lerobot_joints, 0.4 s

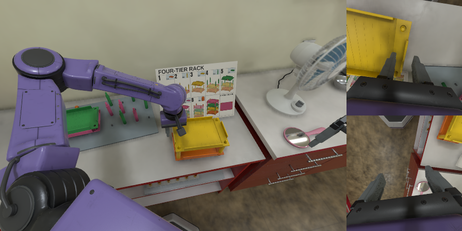R joints 154 56 51 117 89 112 -133, 401 -234 372, 0 0 -100, 56 83 0, 94. L joints 117 51 53 119 -60 -80 119, 433 190 143, 1 -1 -100, -56 83 -1, 38. Torso joints 831. Base. Head 27 51. Camera 119 34 691, 56 28 -78, 45 -89 0
{"right_j1.pos": 154.1, "right_j2.pos": 55.8, "right_j3.pos": 50.5, "right_j4.pos": 117.0, "right_j5.pos": 89.3, "right_j6.pos": 112.3, "right_j7.pos": -132.8, "right_grip.pos": 100, "left_j1.pos": 116.5, "left_j2.pos": 50.7, "left_j3.pos": 53.1, "left_j4.pos": 119.5, "left_j5.pos": -60.0, "left_j6.pos": -80.0, "left_j7.pos": 118.8, "left_grip.pos": 41, "t1.pos": 830.9, "forward.pos": 0.0, "left.pos": 0.0, "turn_left.pos": 0.0, "pan.pos": 26.6, "tilt.pos": 51.1}

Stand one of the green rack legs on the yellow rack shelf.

{"right_j1.pos": 154.0, "right_j2.pos": 55.7, "right_j3.pos": 50.5, "right_j4.pos": 116.9, "right_j5.pos": 89.3, "right_j6.pos": 112.2, "right_j7.pos": -132.7, "right_grip.pos": 100, "left_j1.pos": 121.3, "left_j2.pos": 65.4, "left_j3.pos": 51.5, "left_j4.pos": 120.0, "left_j5.pos": -57.6, "left_j6.pos": -89.2, "left_j7.pos": 111.8, "left_grip.pos": 41, "t1.pos": 831.3, "forward.pos": 0.0, "left.pos": 0.0, "turn_left.pos": 0.0, "pan.pos": 26.6, "tilt.pos": 51.1}
